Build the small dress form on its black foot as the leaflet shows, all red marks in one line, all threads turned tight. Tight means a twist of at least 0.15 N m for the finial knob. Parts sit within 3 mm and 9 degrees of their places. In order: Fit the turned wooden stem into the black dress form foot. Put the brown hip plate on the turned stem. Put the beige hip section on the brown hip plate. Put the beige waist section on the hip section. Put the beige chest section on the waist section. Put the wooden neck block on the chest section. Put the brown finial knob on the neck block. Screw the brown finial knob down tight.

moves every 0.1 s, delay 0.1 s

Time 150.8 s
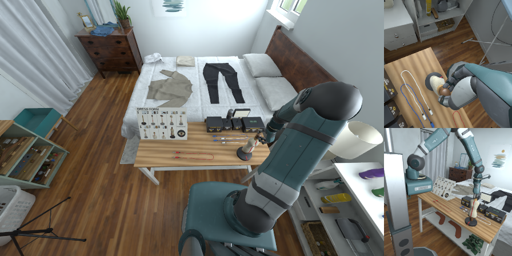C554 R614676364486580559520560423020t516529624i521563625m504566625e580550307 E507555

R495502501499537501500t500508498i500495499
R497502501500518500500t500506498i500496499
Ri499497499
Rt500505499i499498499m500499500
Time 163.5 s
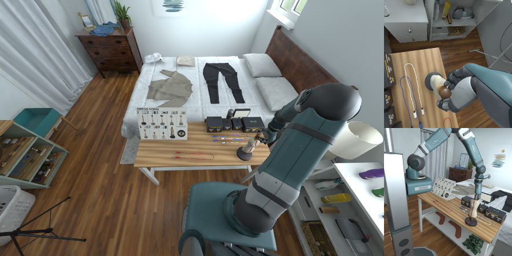C554 R614677364461580545552560439036t515521624i522572625m504572625e582552308 E507555

R502500507500442500500
R500500507501442500500
R498500506501441499500
R496500505500441500500
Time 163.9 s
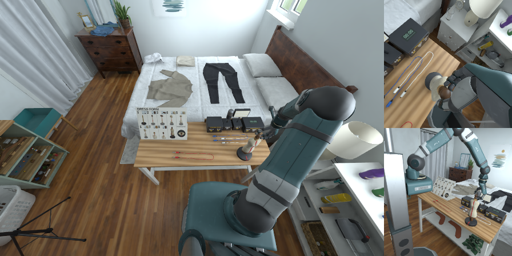C554 R614677365440580493579560509036t515521624i522572625m504572625e585557311 E507555

R496500505500442500500
R495500505500442500500
R494500503500442500500
R493499501500441500500
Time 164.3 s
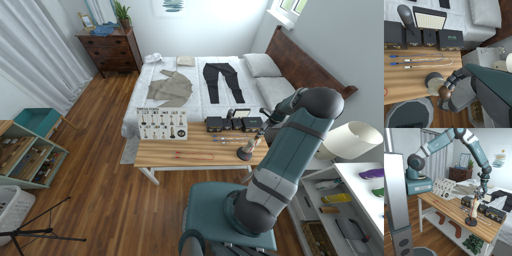C554 R613677366461580454552560561036t515521624i522572625m504572625e584559314 E507555

R493500500500441500500
R494500499500442500500
R494500498500442500500
R494500496500442500500
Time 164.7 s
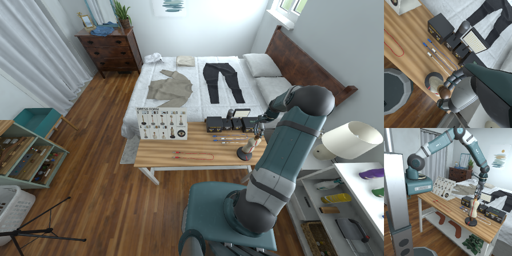C554 R612677365516580442479560577036t515521624i522572625m504572625e580559317 E507555

R495500495500442500500
R497500494499442500500
R498500494499442500500
R499499493500441500500
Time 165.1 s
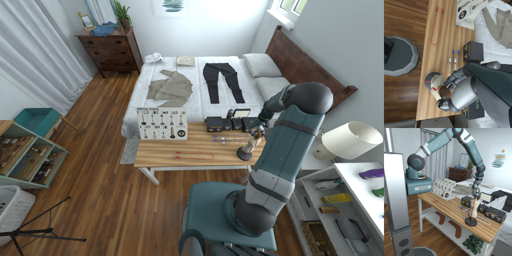C554 R612677365551580468432560542036t515521624i522572625m504572625e577556316 E507555

R501499493500441500500
R502500493500442500500
R503500495499446500500
R504500496499451500500
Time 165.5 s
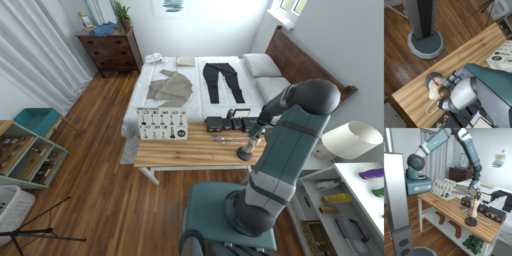C554 R612677364558580518424560476036t515521624i522572625m504572625e576552312 E507555

R503500497500467500500
R501500499500486500500
R500500500
hold
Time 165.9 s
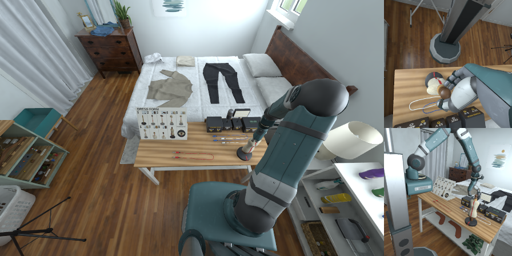C554 R613677364542580543444560443036t515521624i522572625m504572625e576550310 E507555

hold
Rt500502500i500499500m500497500
Rt500505500i500496500m500495500
Rm500495500
Rt500505500i500496500m500500499
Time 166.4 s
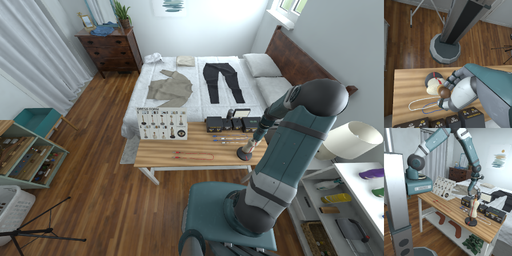C554 R613677363542580543444560443030t515525624i522569625m504570626e576550310 E507555

Rt500504500i500496500m500500499
Rt500501499i499500500m500498499
Rt501504499i499498500m500496500
Rt501505499
Rt500503500i500499500
R499500501500512500500t500504499i500499499
R498500503500528500500i500498499
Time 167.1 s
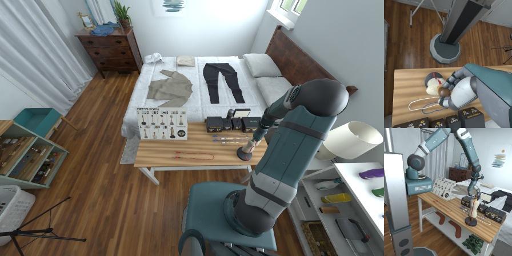C554 R613676364542580543444560443026t515527624i521567625m504569626e576550310 E507555

R497501505500542500500t501503499i500500499m500498499
R497501506500552500500t501505499i500499500m500497499
R498501506500557500500t501506499i500498500m500496499
R500501506500559500500t501507499i500497500
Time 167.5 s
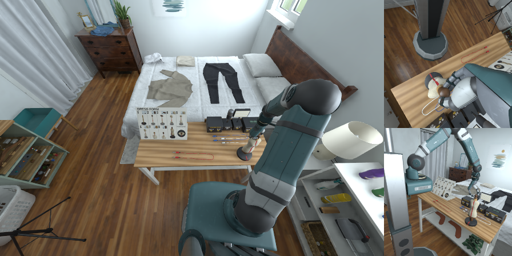C554 R612676364558580513422560481024t515528624i521566624m504568625e576552313 E507555

R501501506500559500500
R503501506501559500500t502508498i500497499
R504501505501558500500t502507499i500498500
R505501504500558500500
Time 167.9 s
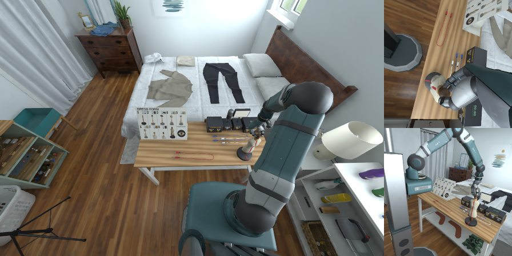C554 R612676365548580464436560547023t514528624i521565625m504566625e577556316 E507555

R505501503500559500500t502508498i500497499
R506502502500559500500t502510498i500495499m500497500
R507501500501558500500
R507501499501558500500t503511497
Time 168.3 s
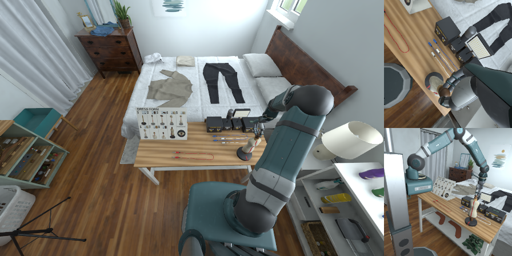C554 R612676366498580440502560580021t514528624i521564625m504565625e582560316 E507555

R506502497500559500500t503510498
R506502496500559500500t503508498i499498499
R504502495500558500500t502506499m501499500
R503502494500559500500t502505499i500499500
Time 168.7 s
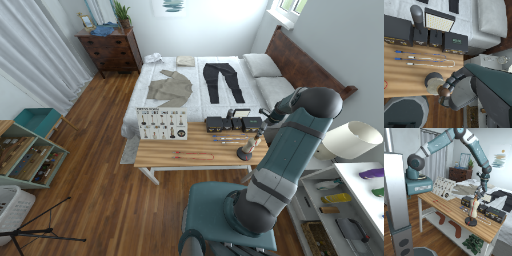C554 R613676366458580457556560557021t514528624i521564625m504565625e584559314 E507555

R502502494500559500500i500499500
R500502494500558500500m500499500
R499502494500559500500
R497502494500559500500
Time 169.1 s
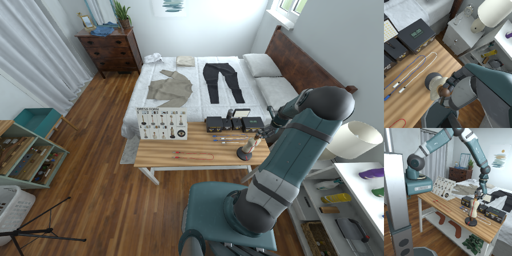C554 R614676365441580511579560486022t514528624i521564625m504565625e584554309 E507555

R496502495500559500500
R495502496499558501500
R494502497499558501500t503507499
R493502498500558500500
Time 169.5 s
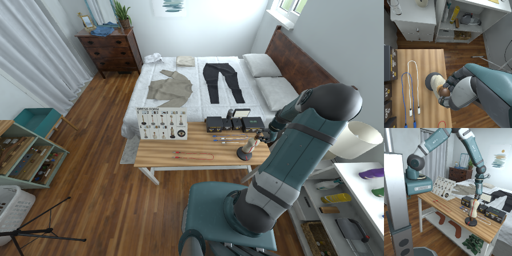C554 R614676364470580552540560431022t514528624i521564625m504565625e581550307 E507555

R493502499500555500500
R494502501500549500500t502506499
R496502501499533500500t501505499
R499502501499514500500t501504499
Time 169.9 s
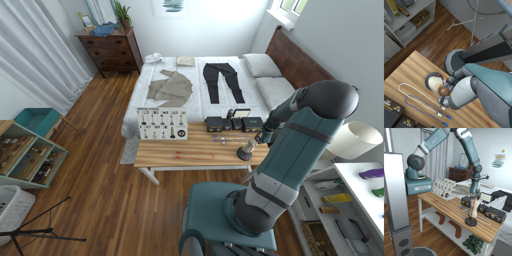C554 R613676364513580559482560422022t515529624i521565625m504565625e578549308 E507555

R500502501500503500500i500499500
Rt501503499m500499500
R500500500500500500500
hold
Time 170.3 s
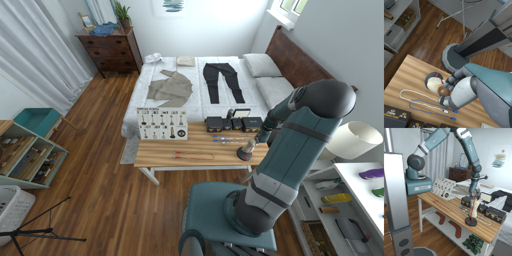C554 R613676364517580558477560423022t515528624i521565625m504565625e578549308 E507555

Rt501504499i500498499
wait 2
R501501501t500502500i500499500
R501502501t500500501i500500501m500501500
Rt500498500i500502500m500502500
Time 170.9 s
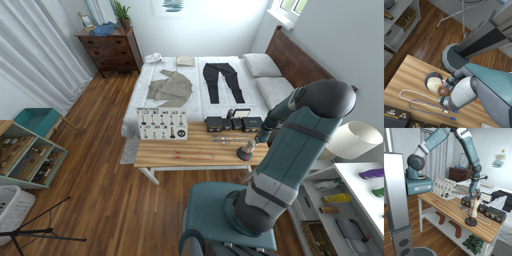C554 R613676364517580557477560423022t515528624i521565625m504565625e578549308 E507555

Rt500496500i500505500m500505500
Rt500494500i500507500m500508501
Rt501494500m500509501
Rt501497500m501507500
Rm501502500
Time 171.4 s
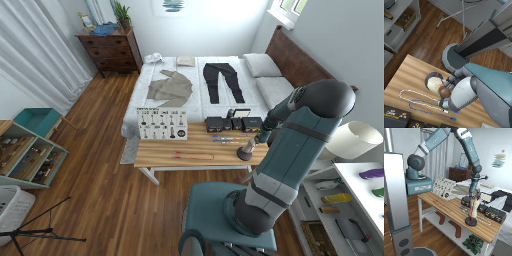C554 R613677364517580558477560423036t515521625i521572625m504573626e578550308 E507555

Rm500499500
Rm500498500
hold
Rm500499500
R501500500500491500500
R503500500500475500500
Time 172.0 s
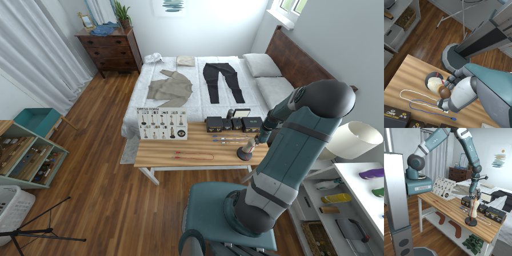C554 R613677364516580558478560423036t515521624i521572625m504573625e578550308 E507555

R505500500500460500500
R506500501500449500500
R506500503500444500500
R505500505500442500500
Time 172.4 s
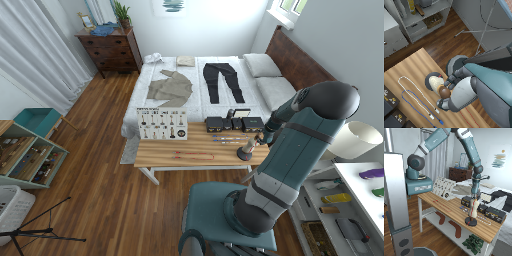C554 R614677364479580556527560425036t515521624i521572625m504572625e581551307 E507555

R504500505501441500500
R503500505501441500500
R502500506500442500500
R500500507500442500500
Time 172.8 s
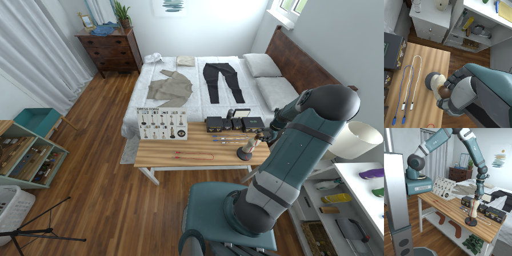C554 R614677365446580527571560464036t515521625i521572625m504572625e584553308 E507555

R498500507501441500500
R497500506501441500500
R496500505500442500500
R495500504500442500500
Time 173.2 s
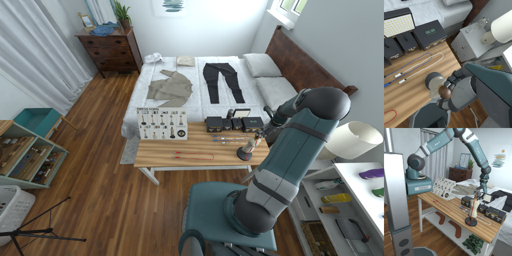C554 R613677366447580471570560538036t515521625i521572625m504572625e585558313 E507555

R494500503500442500500
R494500502500442500500
R493500501500441500500
R494500499500441500500
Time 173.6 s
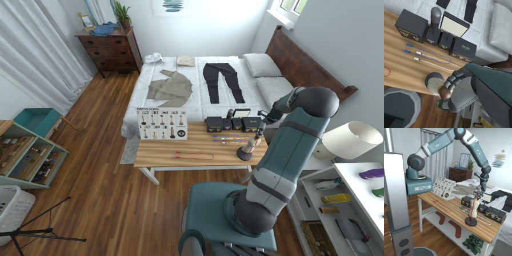C554 R612677366487580441517560578036t515521625i521572625m504572625e582560316 E507555

R494500498500442500500
R494500496500442500500
R495500495500442500500
R496499494500442500500
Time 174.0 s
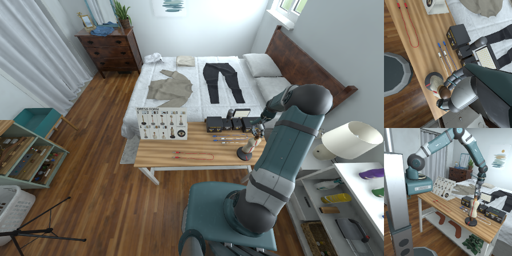C554 R612677365531580449459560568036t515521625i521572625m504572625e579558317 E507555

R498500494500441500500
R499500494499441500500
R500500493499442500500
R502499493500442500500
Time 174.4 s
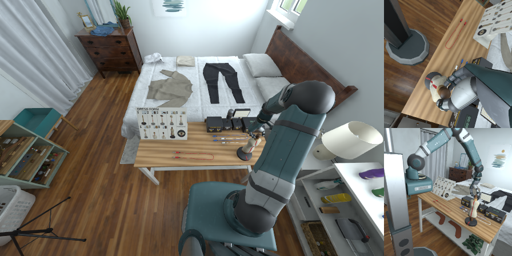C554 R612677364559580490421560513036t515521625i521572625m504572625e576554314 E507555

R503500494500445500500
R504500496499450500500
R503500498499463500500
R502500499500482500500
